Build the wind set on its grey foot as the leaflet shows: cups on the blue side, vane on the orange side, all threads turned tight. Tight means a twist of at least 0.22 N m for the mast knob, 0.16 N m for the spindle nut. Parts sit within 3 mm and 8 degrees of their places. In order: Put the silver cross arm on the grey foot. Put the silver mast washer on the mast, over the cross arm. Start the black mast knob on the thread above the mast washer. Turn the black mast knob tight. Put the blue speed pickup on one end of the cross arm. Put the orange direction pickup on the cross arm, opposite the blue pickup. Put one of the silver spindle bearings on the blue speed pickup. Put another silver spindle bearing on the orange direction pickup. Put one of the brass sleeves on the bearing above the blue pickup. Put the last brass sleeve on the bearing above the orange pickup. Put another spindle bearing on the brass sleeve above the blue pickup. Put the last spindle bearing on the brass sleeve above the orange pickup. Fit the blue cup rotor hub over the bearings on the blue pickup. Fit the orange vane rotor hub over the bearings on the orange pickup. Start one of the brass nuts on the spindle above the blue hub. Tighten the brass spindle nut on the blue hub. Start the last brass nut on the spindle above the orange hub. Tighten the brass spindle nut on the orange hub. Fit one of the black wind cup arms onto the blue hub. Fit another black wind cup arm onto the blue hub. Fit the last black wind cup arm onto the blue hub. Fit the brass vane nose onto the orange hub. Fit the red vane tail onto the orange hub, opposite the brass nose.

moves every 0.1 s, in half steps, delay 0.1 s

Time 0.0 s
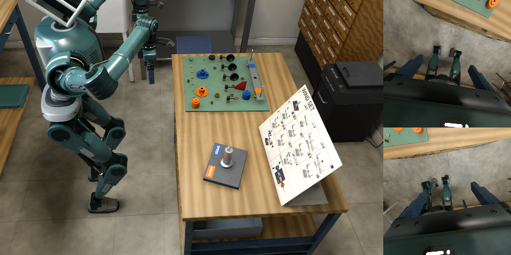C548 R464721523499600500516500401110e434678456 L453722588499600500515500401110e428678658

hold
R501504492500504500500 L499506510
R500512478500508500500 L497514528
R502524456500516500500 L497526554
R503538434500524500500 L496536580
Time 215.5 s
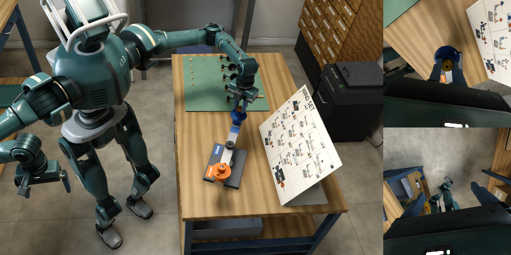C548 R396734392500600500402500481110e328708400 L556748500499600500564500423024e530703569

L502500500500610496500
L500500500500608496500
L500500500500608498500
L500500500502610498500
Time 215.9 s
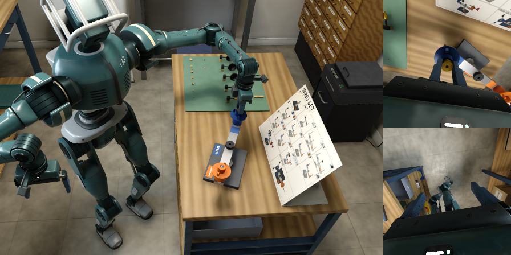C548 R396734392500600500402500481110e328708400 L557748500500600500491500400024e530703570

L500498500502610498500
L500500500500608498500e500494502
L500500500500608496500
L500498500502610496500
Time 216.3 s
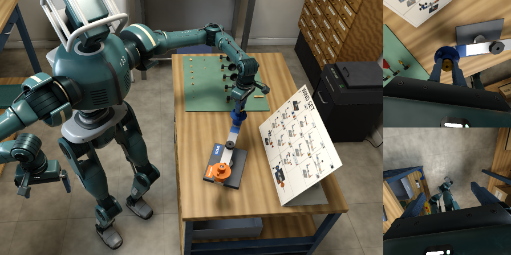C548 R396734392500600500402500481110e328709400 L556748500499600500423499436024e530702570

L500498500502610498500
L500498500502608498500
L500498500502608496500
L502498500500610496500e500494502
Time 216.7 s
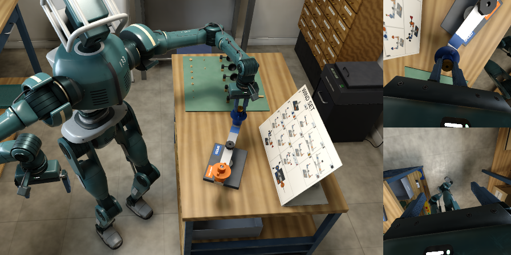C548 R396734392500600500402500481110e328709400 L556748500499600500400499510024e530703569

L502498500500610496500
L502498500500608496500
L502498500500608496500
L500498500500610496500
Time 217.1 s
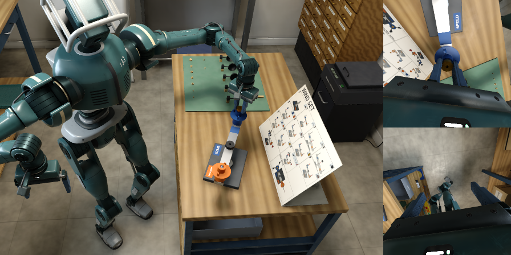C548 R396734392500600500402500481110e328709400 L556748500499600500437499577024e530703569

L500498500500610496500
L500498500500610498500e500494502
L500498500500608498500
L500498500500608498500
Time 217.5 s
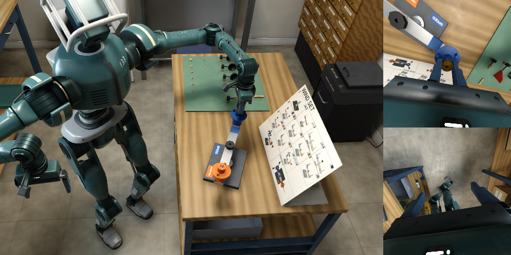C548 R396734392500600500402500481110e328709400 L557748500499600500510500599024e530702570

L500498500500610498500
L500498500500602496500
L500498500500566498500
hold
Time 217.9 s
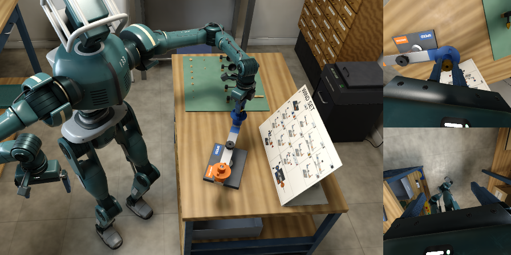C548 R396734392500600500402500481110e328709400 L557748500500600500574500567024e530703570

hold
hold
hold
L500498500500500498511
hold
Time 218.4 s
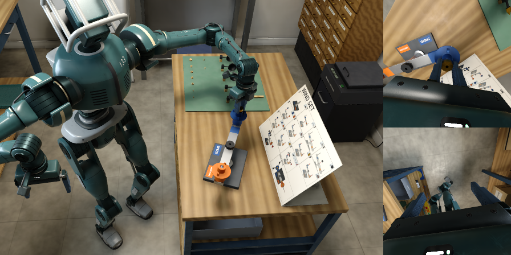C548 R396734392500600500402500481110e328709400 L557748500500600500577500563025e530703570

hold
hold
L500502500500492500500
L500500500500456502500e500494502
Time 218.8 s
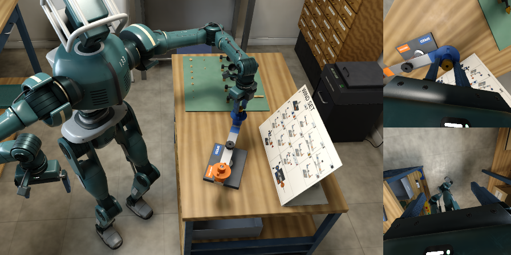C548 R396734392500600500402500481110e328709400 L557748500501600500577500564035e530703570

L500500500500418502500
L500500500498396502500
L500500500498392502500
L500500502500390502500
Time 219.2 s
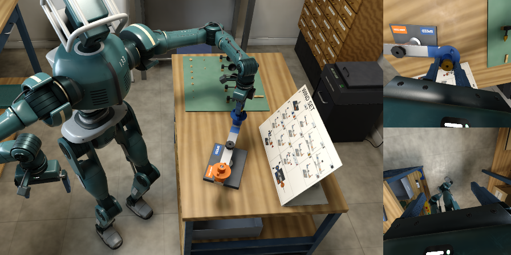C548 R396734392500600500402500481110e328708400 L557748500500600499529500596035e530703570

L500500500500390502500
L500500500500392500500e500494502
L500500500498392500500
L500500500498392502500
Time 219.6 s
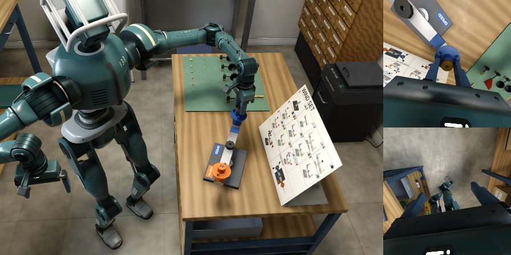C548 R396734392500600500402500481110e328708400 L557748500500600500453500588035e530702570

L500500500498392502500
L500500500500392502500
L500500500500390502500
L500500500498390502500e500496502
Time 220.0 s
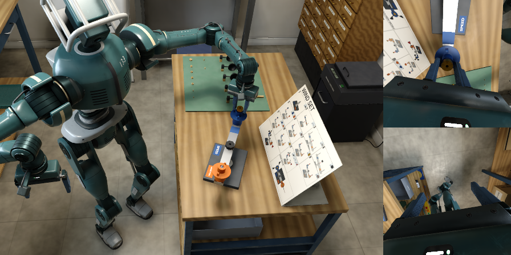C548 R396734392500600500402500481110e328708400 L557748500500600500404500529035e530703570

L500500500498392502500
L500500500498392502500
L500500500500392502500
L500500500500390502500
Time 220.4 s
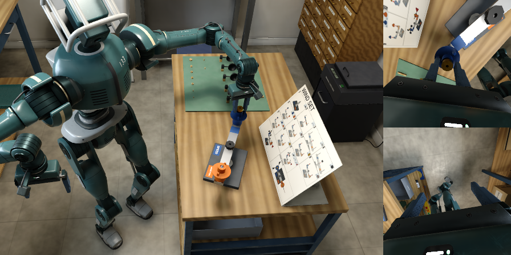C548 R396734392500600500402500481110e328709400 L557748500500600499412500453035e530703570

L500500500500390502500
L500500500498392500500e500494502
L500500500498392500500
L500498500498390502500
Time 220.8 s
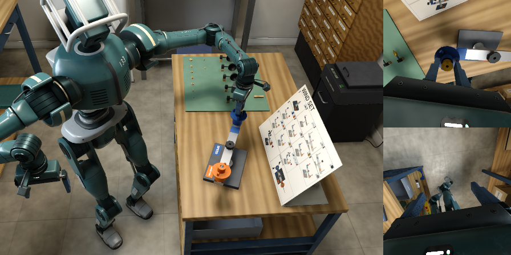C548 R396734392500600500402500481110e328708400 L557748500501600500471500404035e530702570

L500500500498390502500
L500502500500392502500
L500500500500392502500
L500500500498392502500e500494502
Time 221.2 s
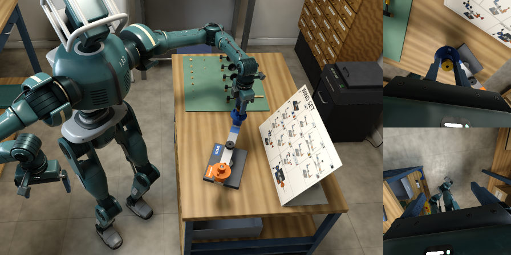C548 R396734392500600500402500481110e328708400 L557748500500600500547500412035e530703569

L500500500498392500500
L500500500498390500500
L500500500498398502500
L500500500500434502500
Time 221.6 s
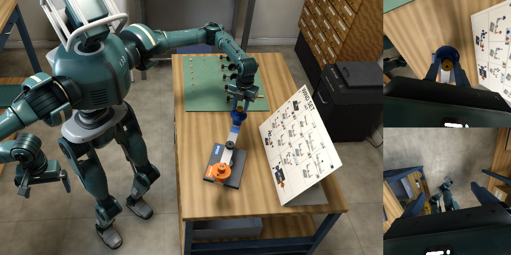C548 R396734392500600500402500481110e328708400 L557748500500600500596500471035e530703570

hold
hold
hold
L500500500500500500465
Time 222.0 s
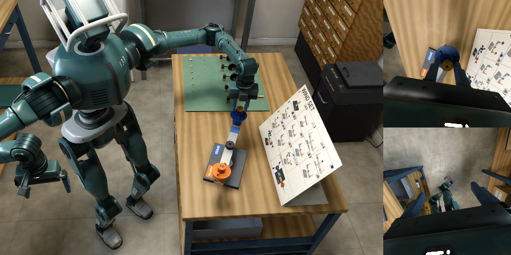C548 R396734392500600500402500481110e328708400 L557748500500600500600500490035e530703570

hold
hold
hold
hold
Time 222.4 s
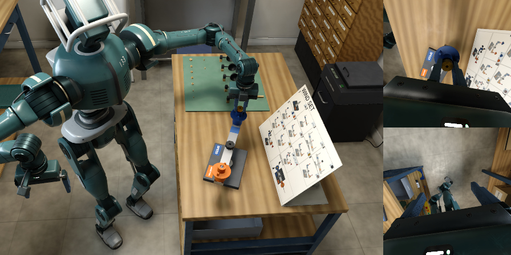C548 R396734392500600500402500481110e328708400 L557748500500600500600500490024e530703570

hold
L500500500500524500500
L500500500500566498500
L500500500500596498500
L500500500500608498500
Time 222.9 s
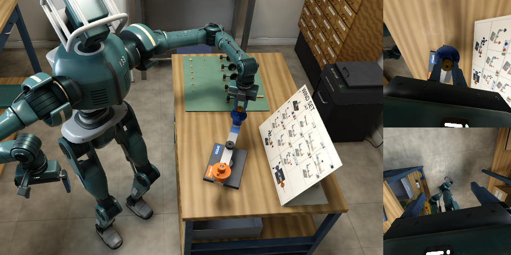C548 R396734392500600500402500481110e328708400 L557748500500600500588500453024e530703570

L500500500500608498500e500494502
L500500500500608496500
L500500500500610496500
L500500500500610498500
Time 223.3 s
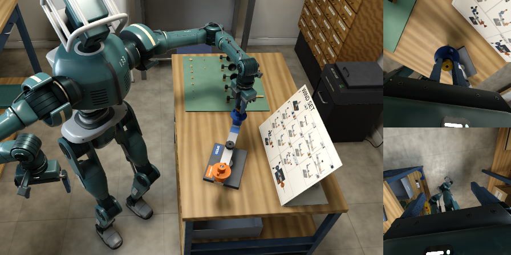C548 R396734392500600500402500481110e328708400 L557748500500600500529500404024e530703570

L500500500502608498500
L500500500502608496500
L500500500500610498500e500494502
L500500500500610498500
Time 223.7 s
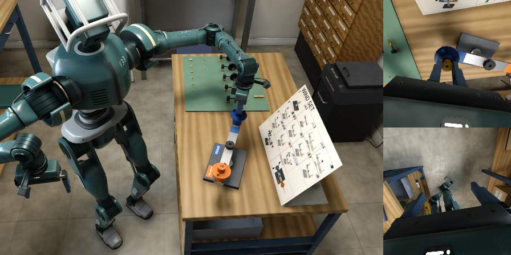C548 R396734392500600500402500481110e328708400 L557748500500600500452500412024e530703570

L500500500502608498500
L500500500502608498500
L500500502502610498500
L500500502502610496500
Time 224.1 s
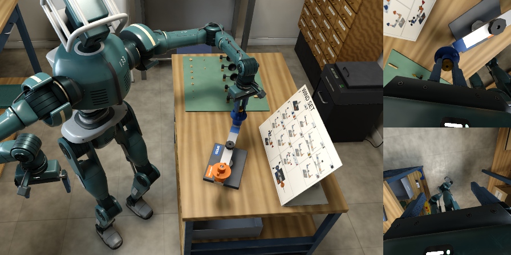C548 R396734392500600500402500481110e328708400 L556748500499600500404499472024e530703570

L500500502502608496500e500494502
L502498500500608496500
L502498500500610496500
L502498500500610496500
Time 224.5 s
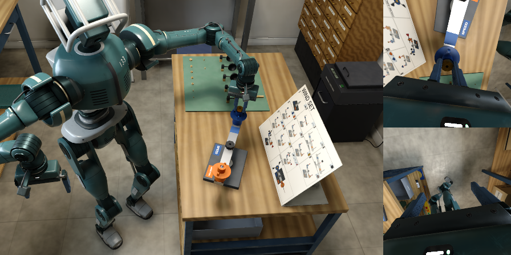C548 R396734392500600500402500481110e328709400 L556748500499600500412499548024e530703570

L502498500500608496500
L502498500500608496500
L502498500500610496500e500494502
L502498500500610496500
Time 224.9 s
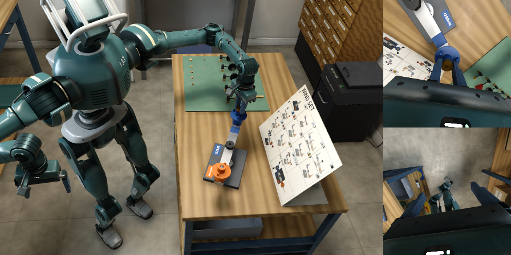C548 R396734392500600500402500481110e328709400 L556748500499600500472500596024e530703569

L502498500500608496500
L502498500500608498500
L500498500500608498500
L500498500500610498500
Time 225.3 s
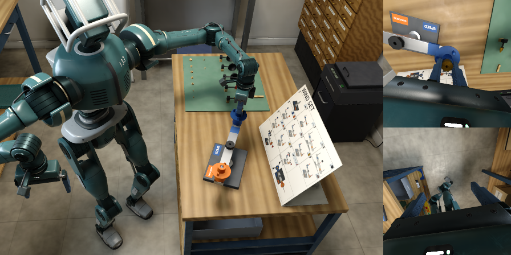C548 R396734392500600500402500481110e328709400 L557748500499600500547500588024e530703569

L500498500500586498500e500494502
L500498500500544498500
hold
hold
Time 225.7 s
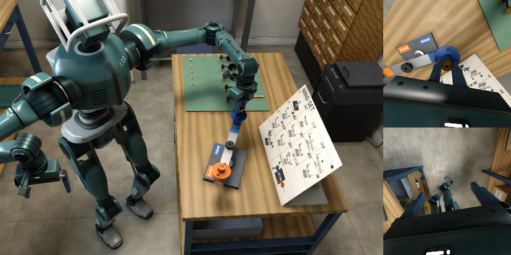C548 R396734392500600500402500481110e328709400 L557748500499600500578501563024e530702570

hold
L500498500500500498511
hold
hold
hold
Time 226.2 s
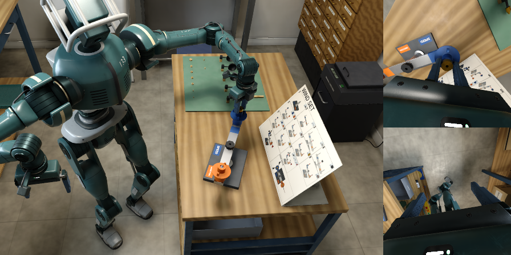C548 R396734392500600500402500481110e328709400 L557748500500600500578500563035e530702570

L500502500500492500500
L500502500500456500500
L500500500500416502500
L500500500498396502500
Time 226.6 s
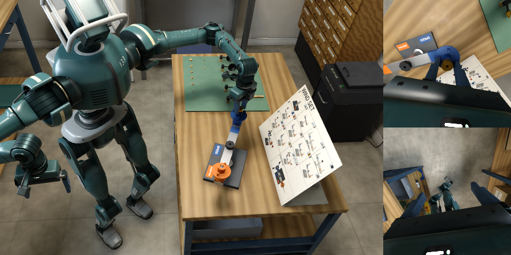C548 R396734392500600500402500481110e328709400 L557748500500600500563500578035e530702570

L500500500498392502500
L500500502500392500500e500496502
L500500500500392502500
L500500500498392502500
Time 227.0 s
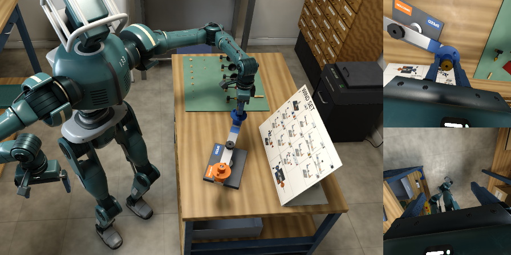C548 R396734392500600500402500481110e328709400 L557748500500600500490500600035e530702570

L500500500498390502500
L500500500500390500500
L500500500500392502500
L500500500498392502500e500498500
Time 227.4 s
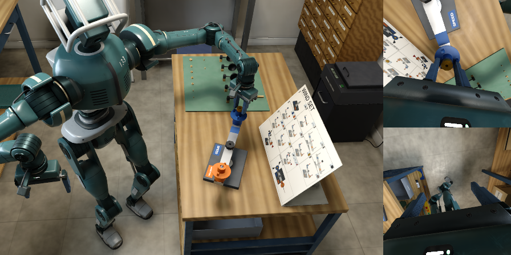C548 R396734392500600500402500481110e328709400 L557748500500600500423500563035e530703570

L500500500498390502500
L500500500500392502500
L500500500500392502500
L500500500500392500500e500496502
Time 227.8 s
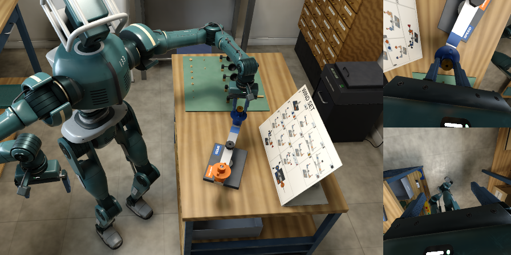C548 R396734392500600500402500481110e328708400 L557748500500600500400500491035e530703570

L500500500498390500500
L500500500498390502500
L500500500498392502500
L500500500500392502500
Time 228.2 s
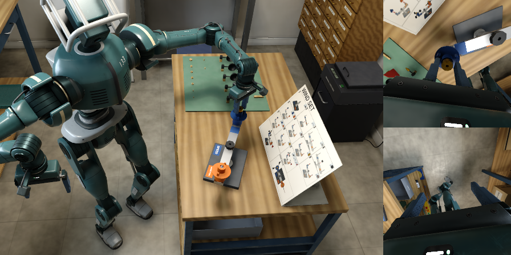C548 R396734392500600500402500481110e328708400 L557748500500600500437500423035e530703570

L500500500498392502500e500494502
L500500500498392502500
L500500500498390502500
L500500500500390502500
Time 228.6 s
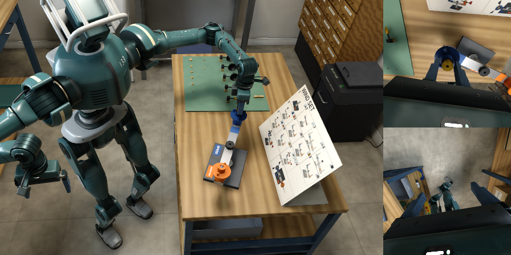C548 R396734392500600500402500481110e328708400 L557748500500600500510500400035e530703570

L500500500500392502500
L500500500498392500500
L500500500498392500500
L500500500500390502500e500496502
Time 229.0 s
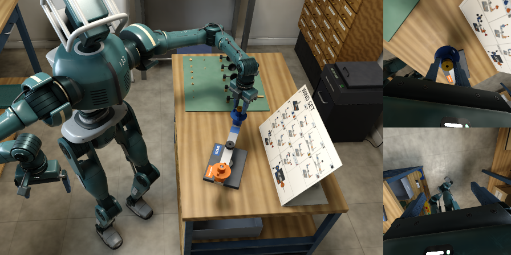C548 R396734392500600500402500481110e328708400 L557748500500600500577499436035e530703570

L500500500500398502500
L500500500500434500500
L500500500
hold
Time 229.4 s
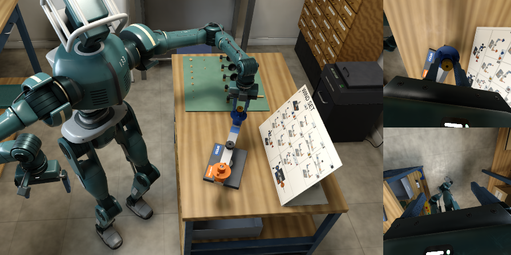C548 R396734392500600500402500481110e328708400 L557748500500600500599500490035e530703570

hold
L500500500498500500465
hold
L500500500500500500500
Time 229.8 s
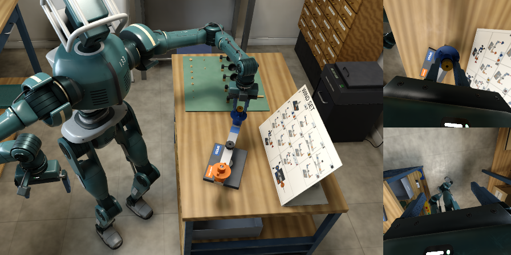C548 R396734392500600500402500481110e328708400 L557748500500600500600500490025e530703570

hold
hold
hold
L500500500500524500500
L500500500500566500500
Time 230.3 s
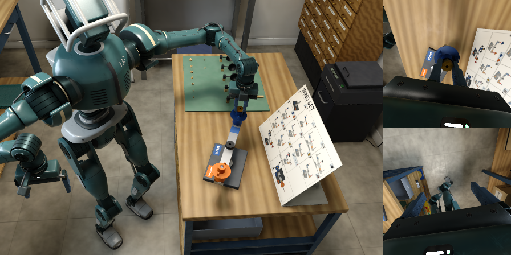C548 R396734392500600500402500481110e328708400 L557748500500600500599500489024e530703570

L500500500502596498500
L500500500502606498500
L500500500502608498500e500494502
L500500500502610498500
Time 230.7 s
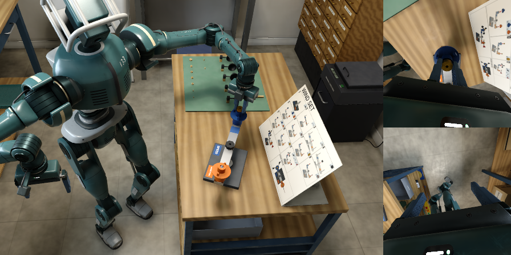C548 R396734392500600500402500481110e328708400 L557748500500600500571500429024e530703570

L498500500502610498500
L498500500502610498500
L498500500500608498500
L498500500500608498500
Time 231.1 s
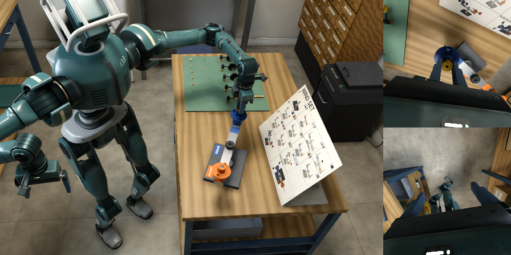C548 R396734392500600500402500481110e328708400 L557748500500600500499500400024e530703570

L500500500502610498500
L500500502502610498500e500494502
L500500502500608498500
L500500502502608496500
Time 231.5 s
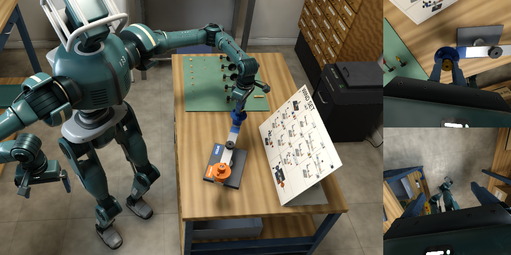C548 R396734392500600500402500481110e328708400 L557748500499600500429499430024e530703570

L500500502502608496500
L500500502502610496500
L500498502502610498500
L500498502502608496500e500494502
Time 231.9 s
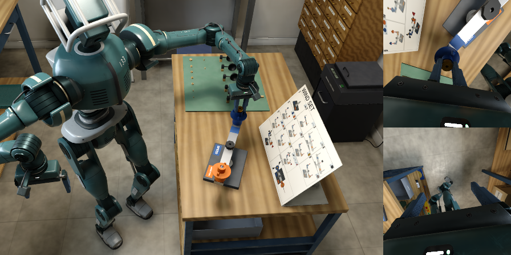C548 R396734391500600500402500481110e328708400 L556748500499600500400499501024e530703570

L502498502502608496500
L502498502500608496500
L502498502500608496500
L502498502500608496500
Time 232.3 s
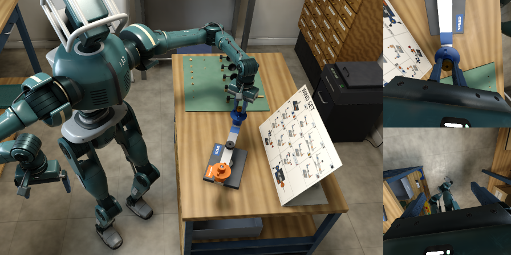C548 R396734391500600500402500481110e328708400 L556748500499600500429500571024e530703570

L502498502500610496500
L502498500500610496500e500494502
L502498500500608496500
L502498500500608496500
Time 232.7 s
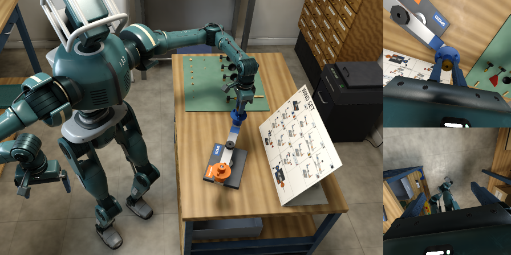C548 R396734392500600500402500481110e328708400 L556748500499600500501500600024e530702570

L502498500500610498500
L502498500500610498500
L502498500500584498500
L502498500500544498500
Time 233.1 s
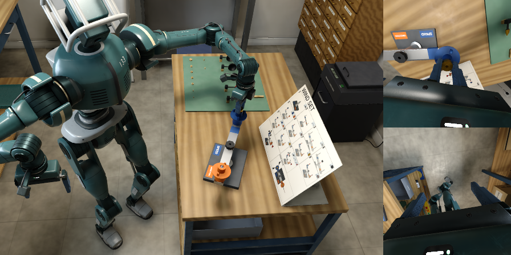C548 R396734392500600500402500481110e328708400 L556748500499600500570501571024e530703570

hold
hold
hold
hold
L502498500500498498511
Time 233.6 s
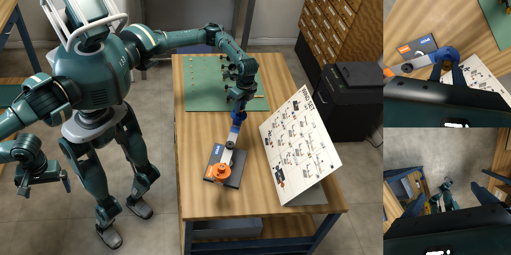C548 R396734392500600500402500481110e328708400 L556748500499600500578501563024e530703570

hold
L500498500500500498500
hold
L500502500500494500500
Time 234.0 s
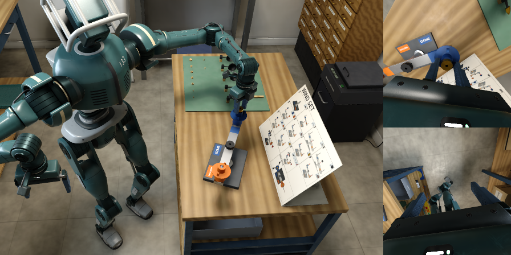C548 R396734392500600500402500481110e328708400 L557748500500600500577500563035e530703570

L500502500500456500500e500494502
L500500500500416502500
L500500500498396502500
L498500500498392502500
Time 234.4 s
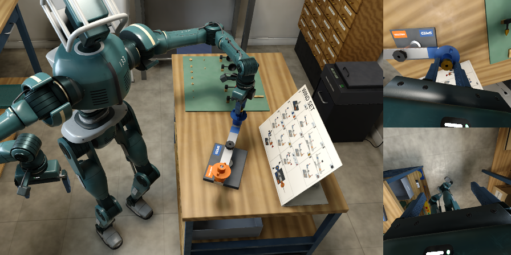C548 R396734392500600500402500481110e328708400 L557748500500600500538500592035e530702570

L500500500500392502500
L500500500500390502500
L500502500500390500500e500494502
L500500500500392500500
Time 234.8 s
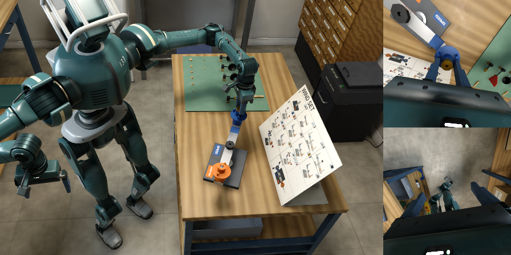C548 R396734392500600500402500481110e328708400 L557748500500600500461500592035e530703570

L500498500498392502500
L500500500498392502500
L500500500498390502500
L500500500500390502500
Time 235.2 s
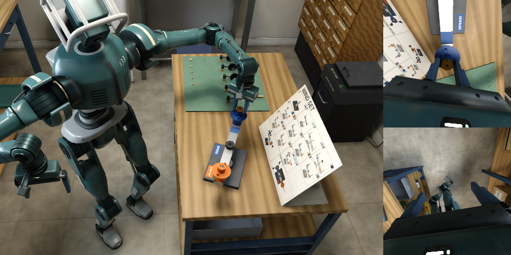C548 R396734392500600500402500481110e328708400 L557748500500600500407500538035e530703570

L500500500500392502500e500496502
L500500500500392502500
L500500500498392500500
L500500500498392500500
